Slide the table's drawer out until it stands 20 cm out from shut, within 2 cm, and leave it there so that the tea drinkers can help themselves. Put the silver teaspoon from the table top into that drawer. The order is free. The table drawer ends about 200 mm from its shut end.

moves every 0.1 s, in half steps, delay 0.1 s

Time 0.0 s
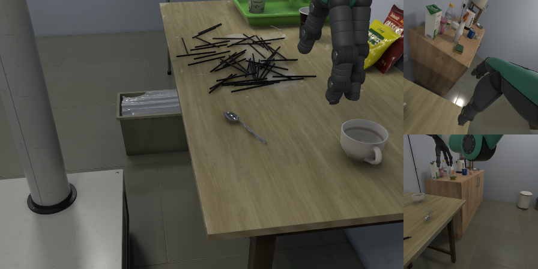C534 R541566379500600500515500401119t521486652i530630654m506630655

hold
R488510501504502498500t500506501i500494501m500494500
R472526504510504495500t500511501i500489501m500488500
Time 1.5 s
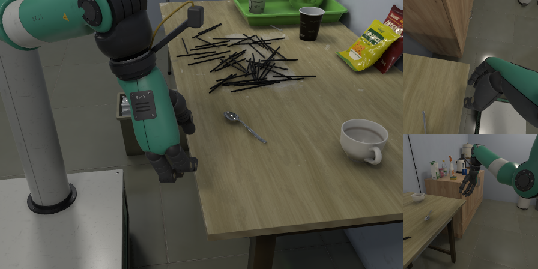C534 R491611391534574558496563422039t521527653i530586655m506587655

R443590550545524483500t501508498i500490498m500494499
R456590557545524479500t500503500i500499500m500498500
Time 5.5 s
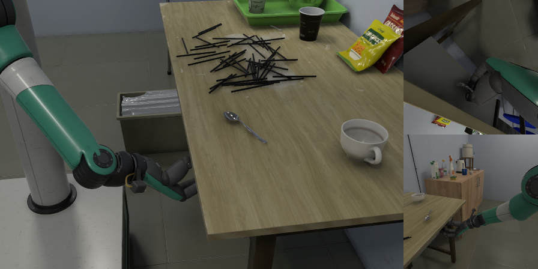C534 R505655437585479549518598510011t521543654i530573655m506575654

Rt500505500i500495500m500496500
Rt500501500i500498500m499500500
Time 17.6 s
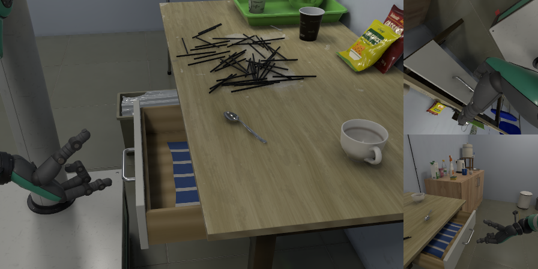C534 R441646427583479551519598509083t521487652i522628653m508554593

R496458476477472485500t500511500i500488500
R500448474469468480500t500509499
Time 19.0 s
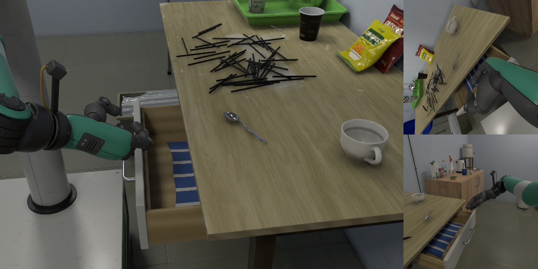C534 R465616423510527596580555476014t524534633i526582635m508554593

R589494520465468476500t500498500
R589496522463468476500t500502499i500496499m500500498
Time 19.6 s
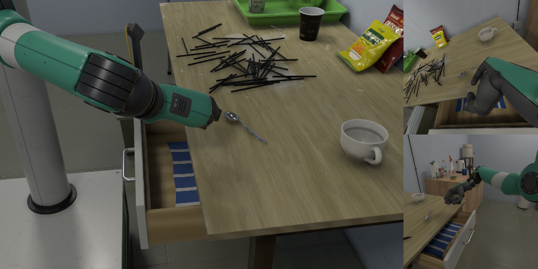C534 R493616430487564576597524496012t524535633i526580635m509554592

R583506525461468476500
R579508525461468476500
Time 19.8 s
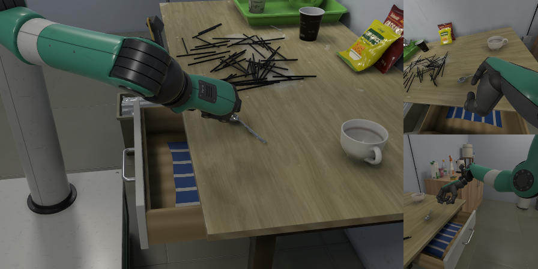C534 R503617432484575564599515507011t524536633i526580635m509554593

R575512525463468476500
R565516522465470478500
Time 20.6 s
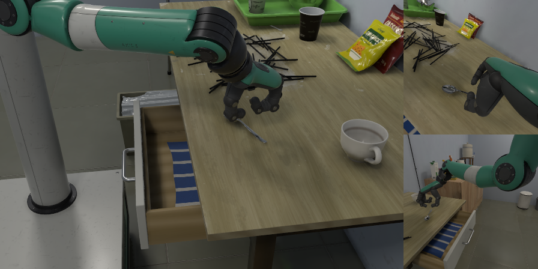C534 R525624438493598517590499544012t524536633i526581635m509554593

R500502502498500498500
hold
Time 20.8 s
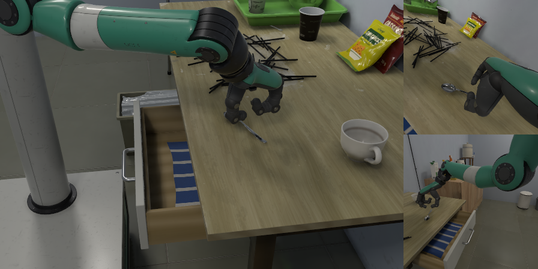C534 R526625439494599515589499546012t524536633i526581635m509554593

hold
hold
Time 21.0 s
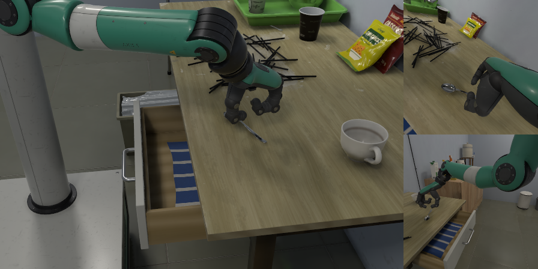C534 R526625439494599514589498546012t524536633i526581635m509554593

R500512500
R502524500
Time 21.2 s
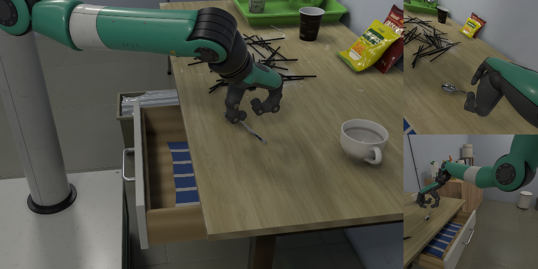C534 R526626439495599514589498546012t524536633i526581635m509554593

R504528500
R502528502
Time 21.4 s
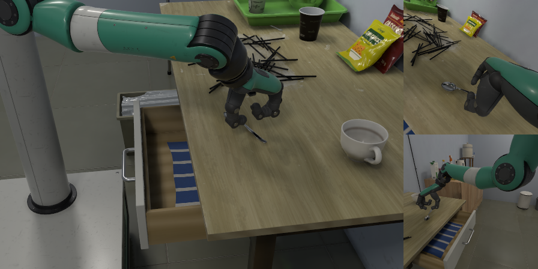C534 R526629439494599514589498546012t524536633i526581635m509554593

R500528502
R500524500
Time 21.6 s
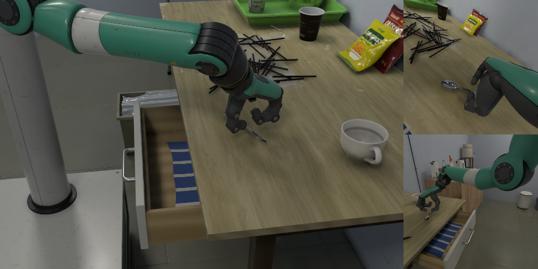C534 R526632439494599515589498546012t524536633i526581635m509554593

R500518500
R500512500
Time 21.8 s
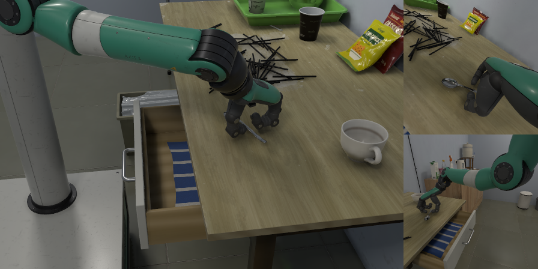C534 R526635439494599515589498546012t524536633i526581635m509554593

R502506500
hold
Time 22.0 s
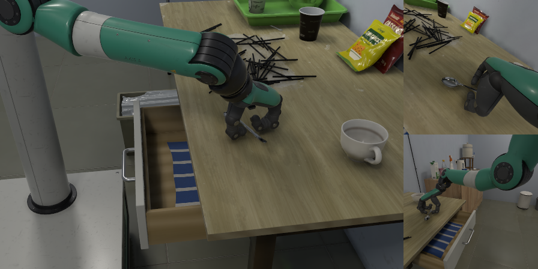C534 R526636439494599515589498546012t524536633i526581635m509554593

Rt500500501
hold
R498502500t500502501i500498501
Rt499504500i500496500
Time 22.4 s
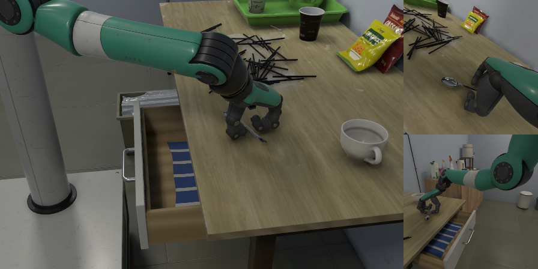C534 R527636439495599514589498546012t524536633i526581635m509554593

Ri500495500
Rt500503500i501495500
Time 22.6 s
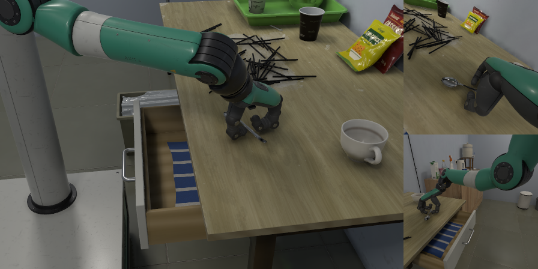C534 R526636439495599514589498546009t524537633i526579635m509554593

Ri500495500
Rt500502501i500495500
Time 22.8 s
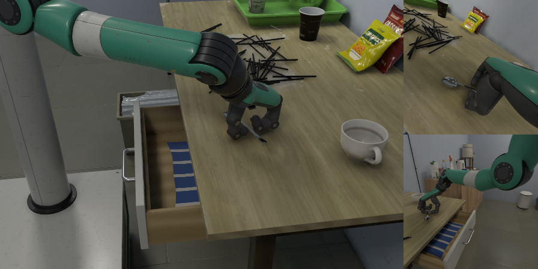C534 R526636439495599514589498546006t524539633i526576635m509554593

Rt500502501i500495500
Rt500503500i501495500
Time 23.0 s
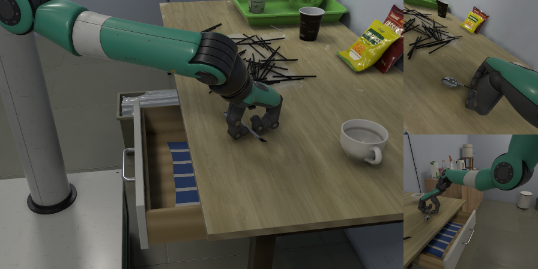C534 R526636439495599514589498546003t524540633i527573635m509554593

Rt500504500i501495500
Rt500504500i501495500
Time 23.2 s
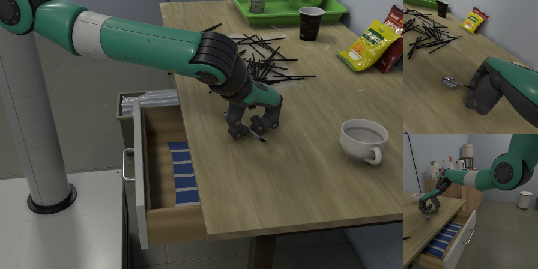C534 R526636439495599514589498546000t524542633i527570635m509554593

Rt500504501
Rt500500499i500499499
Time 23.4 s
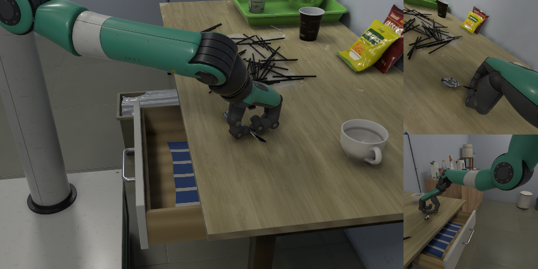C534 R526636439495599514589498546000t524544633i528567636m509554593

Rt500502498i500497497m500500497
Rt501504497i501495496m500499496
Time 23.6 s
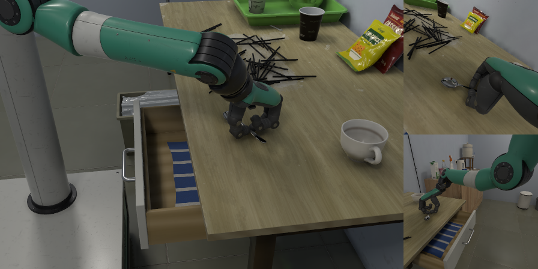C534 R526635439495599514589498546000t524544633i528567636m509554593

hold
Rt501505499m500500496
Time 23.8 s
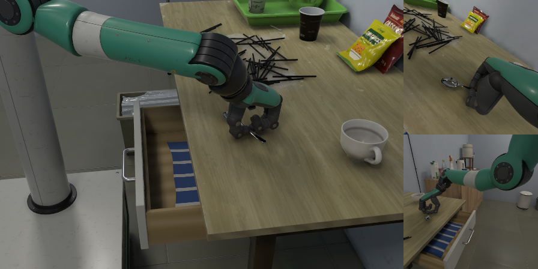C534 R526636439495599514589498546000t524544632i528566634m509554590

R500498500i501496499m500500496
R500492500m500500496
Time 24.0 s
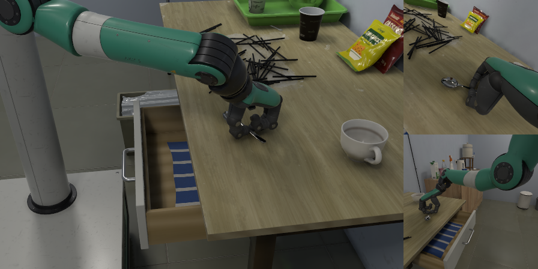C534 R526636439494599514589498546000t524545632i528566634m509554588

R500484500t501505498i501495498m500500496
R500476500
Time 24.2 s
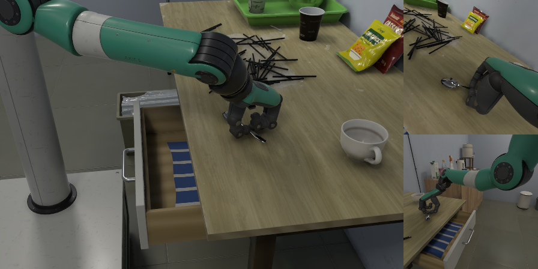C534 R526635439494599514589498546000t524545632i529566635m509554585

R500470500t500502499i499498499m500501497
R500466500
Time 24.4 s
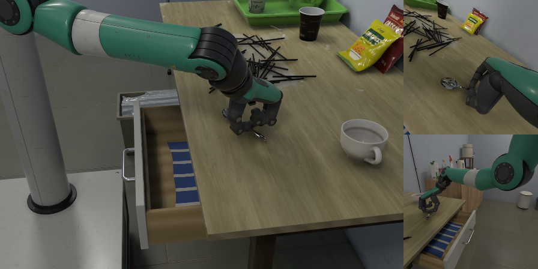C534 R526633439495599514589498546000t524546632i529565634m509554583

R500466500i500498500m500501500
R500468500502500502500t501502500i500499500
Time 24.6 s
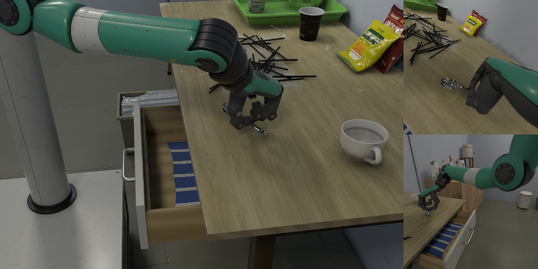C534 R526629439495599514589498546000t524546632i528565634m509555582

R500476500
R502486500t501502499
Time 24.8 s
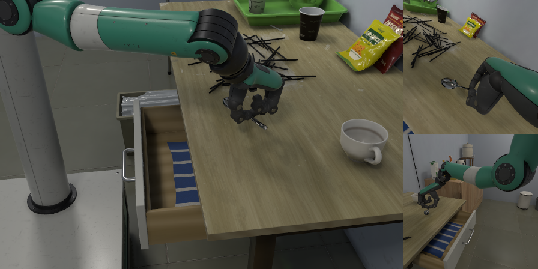C534 R526625439494599515589498546000t524545633i528565635m509555582

hold
R500498500
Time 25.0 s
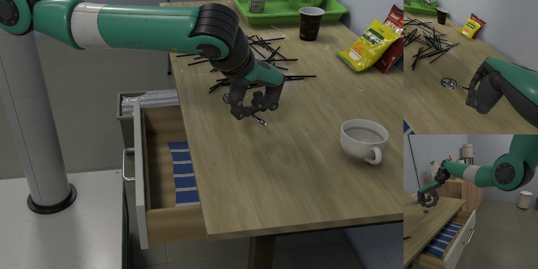C534 R526624439494599515589498546000t524546633i528565635m509555582

hold
hold
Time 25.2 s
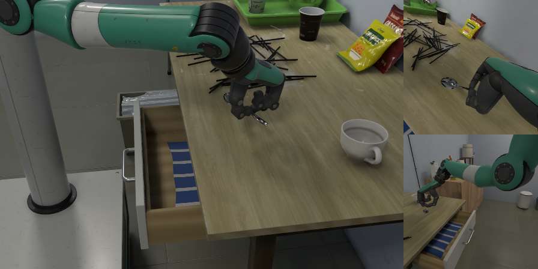C534 R526623439494599515589499546000t524546633i528565635m509555582

hold
R488496499496508502500
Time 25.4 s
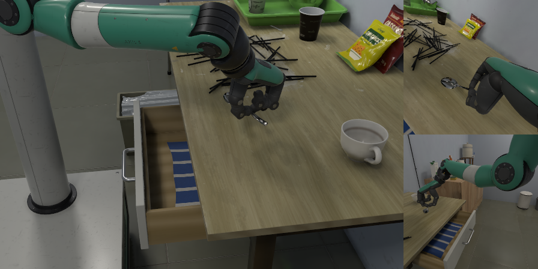C534 R526623439494599515589499546000t524546633i528565635m509555582

R474492498490514505500
R460488499484520507500
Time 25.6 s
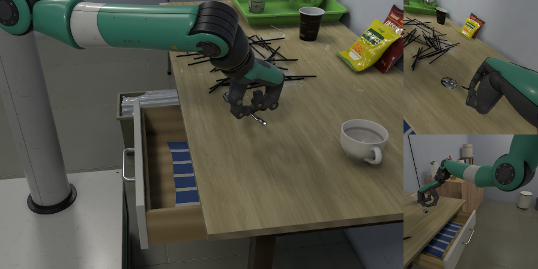C534 R525623439494599514590500544000t524546633i528565635m509555582

R450488501479526509500i500498499
R436488500475532508500t501503498
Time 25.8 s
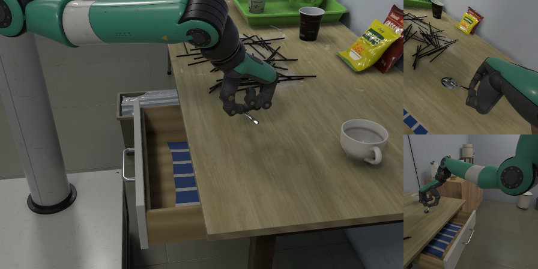C534 R521622438492599508593504537000t524546633i528565635m509555582

R428488499471538510500
R422486499469540508500
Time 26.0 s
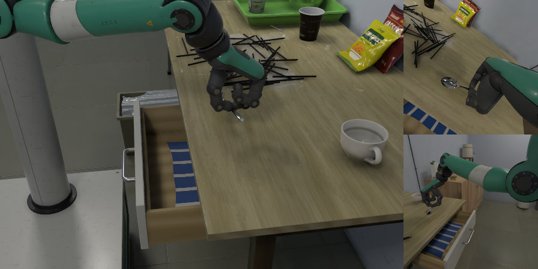C534 R514621438489599501596510524000t524546633i528565635m509555582

R418488497470540506500m500500501
R410492496470542502500
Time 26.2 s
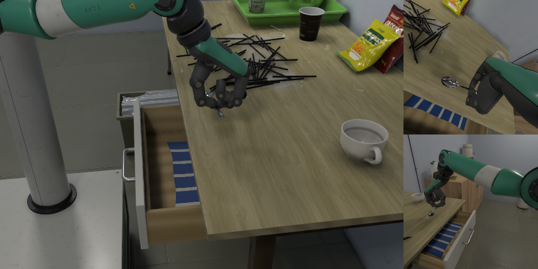C534 R505619437486599491599515508000t524546633i528565635m509555582

R408494496468542500500m500499502
R408500496468540498500
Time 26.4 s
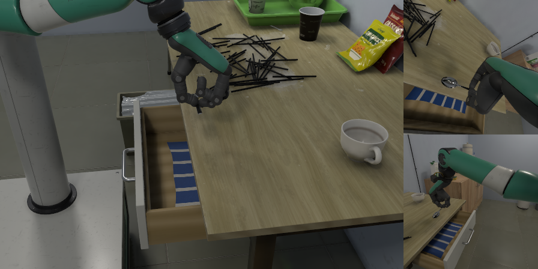C534 R495618436483597483598515490000t524546633i528565635m509555583

R410508494468540494500
R418516495469538490500
